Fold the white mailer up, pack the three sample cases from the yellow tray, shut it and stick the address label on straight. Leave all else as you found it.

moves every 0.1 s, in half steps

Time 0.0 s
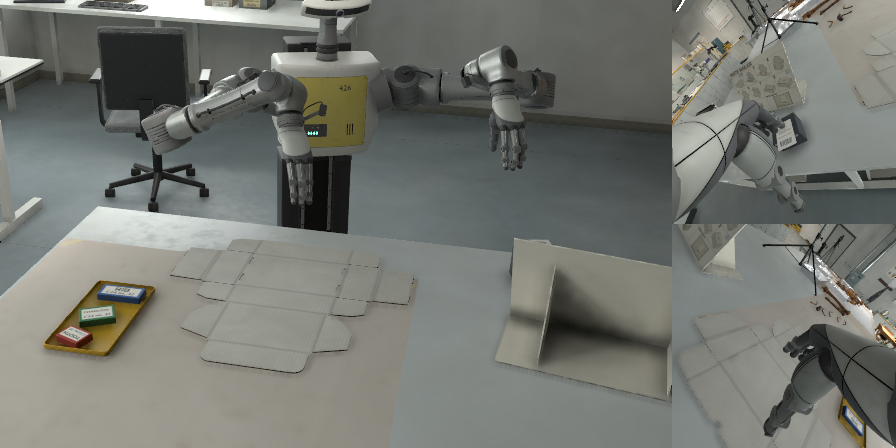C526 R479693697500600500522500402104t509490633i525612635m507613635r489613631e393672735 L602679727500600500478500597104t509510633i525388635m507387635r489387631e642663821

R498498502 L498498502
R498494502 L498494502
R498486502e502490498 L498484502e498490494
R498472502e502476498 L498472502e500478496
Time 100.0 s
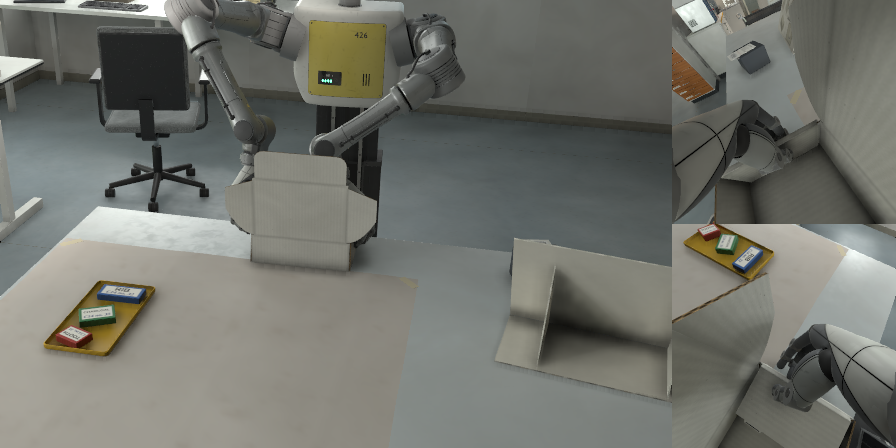C526 R451721702548581466413550497020t515530633i525574635m506559621r489573632e410599749 L510728700483596477403487519004t518451632i525430636m507430635r488431631e560627729

Rt499497501 Lt502475487
Rt499497501i500502501 Lt502475487
Rt499496501 Lt502475487
Ri500502500m500516514 Lt502475487
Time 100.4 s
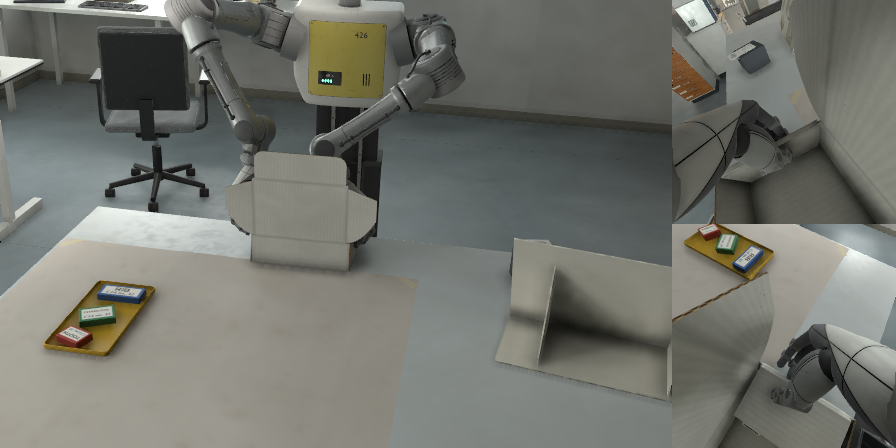C526 R452721702548581466413550497025t515526634i525576635m506559621r489572632e410599749 L510728700483596477403487519004t518451632i525430636m507430635r488431631e560627729

Rt499497500 Lt501475487
Ri500501500 Lt501476487
Rt499498500 Lt501476487
Ri500501500 Lt501476487
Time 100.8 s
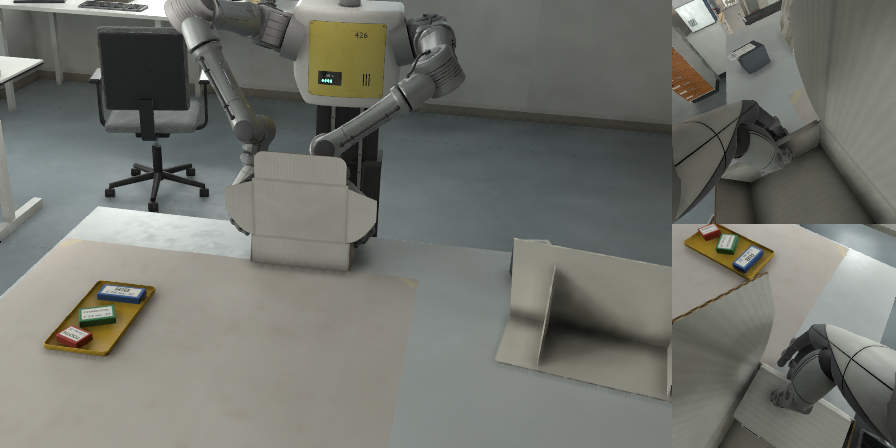C526 R452721702548581466413550497028t514524634i525578635m506559621r489572632e410599749 L510728700483596477403487519004t518451632i525430636m507430635r488431631e560627729

R520522500 Lt501476487r501505498
R529526494498502506500t500498500i500501500m501518514r500502500e530532478 Lt501476487
R541532487497502514500t500498500i500502500r500507500e542548469 Lt501476488
R541538487497504518500t500498500i500503500m501523514r500510500e545554467 Lt503474486i497522492r500504499
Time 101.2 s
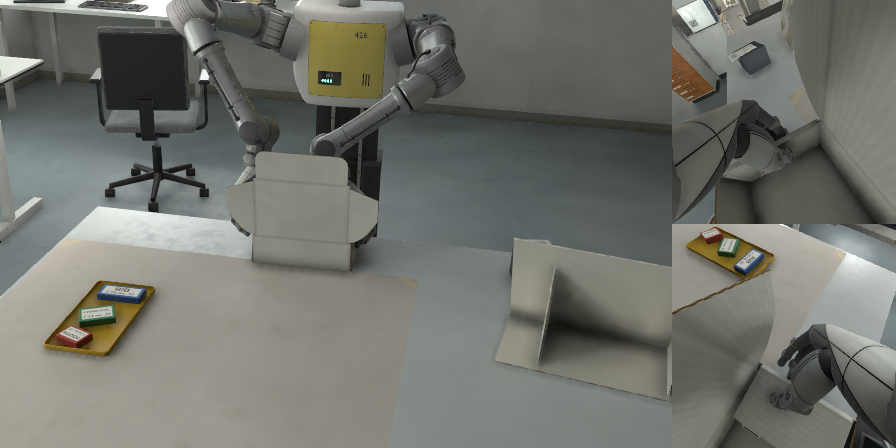C526 R453721701544583466411546497031t514521634i525579635m506558619r489574632e412601747 L511728700484596477402488518005t519450632i525429636m507429635r489430631e560627729

R535542493495506518500t500498500i500503500m501520516e540558469 Lt502475487r500504499
R526548498495508516500m501528519 Lt502476486
R522554500495508514500m501531521 Lt502476486
R500502498500498498500t501505501m501535523 L500502498500500500500t502477486
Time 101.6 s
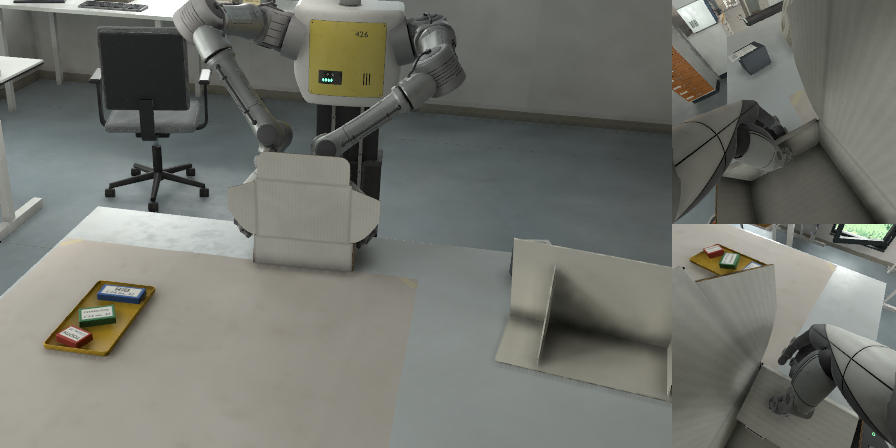C526 R454722700534586462407536499041t513514633i525581635m506561615r489582632e416605745 L511728700484596477402488518005t519448631i525428636m507428635r489429631e560627729

R498500498t501508501m501538524 Lt502477487r500505499
Rt501507501m500529516 Lt503474485i497522492r500503499
Rm500494499 Lt503472485i498520493m500507498r500502500
Rt501504500m500486497 Lt503472485
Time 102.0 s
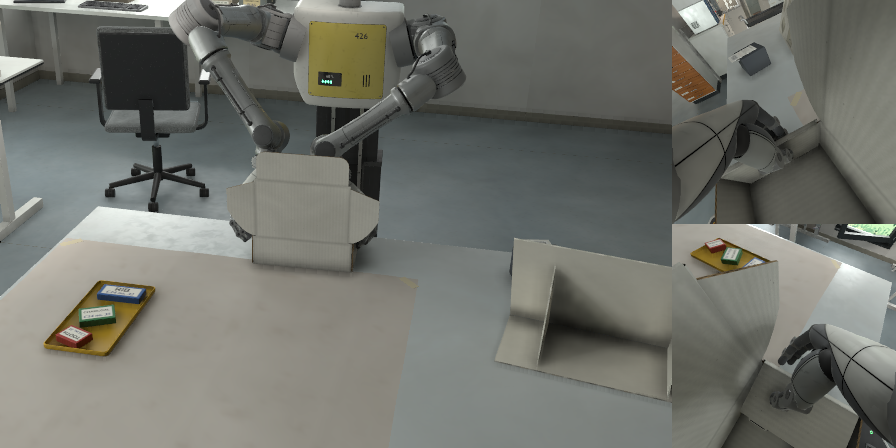C526 R454722700537586464408539498050t514521635i525581635m506594639r489582632e413604746 L511728699484596477402489518004t518451632i525430636m507430635r489431631e560627729

Rm500487497 Lt503472485
R500500502500502502500t500502499 L500500504t503472484r500503499
Lt503472484
R500502502t500500499 Lt503472484
